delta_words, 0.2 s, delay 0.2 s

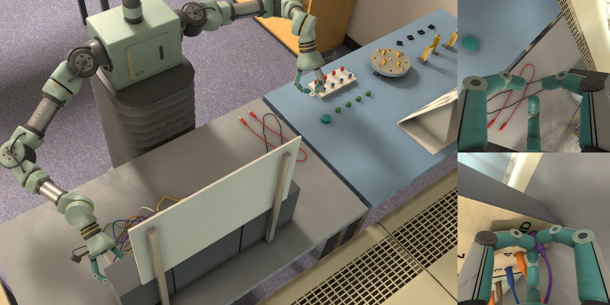R -286 1405 591, 52 46 -72, -27 89 37, 7, tips 0 -7 128, 12 5 133, -13 6 133. L 350 1228 1226, 24 83 -50, 37 -56 -74, 26, tips 0 21 133, 18 -10 133, -18 -11 133. Base. Camera 2317, 3 79 61, 100 -3 0

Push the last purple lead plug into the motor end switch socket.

R left 1 away 2 tipaway 0 open 4t500491504i501502498m500501498 L left 30 down 31 near 50 cw 3 open 1t500500499i500500500m500500500 B500500501
